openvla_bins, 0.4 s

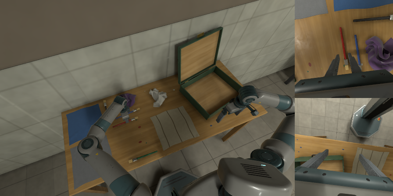R 510 120 991, 4 54 84, -93 32 -17, 128. L -165 166 1219, 4 54 84, -37 -77 51, 36. Base. Camera 1168, -4 -54 -84

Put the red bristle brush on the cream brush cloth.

128 128 128 128 128 128 255 129 141 152 127 129 130 72 128 128 128
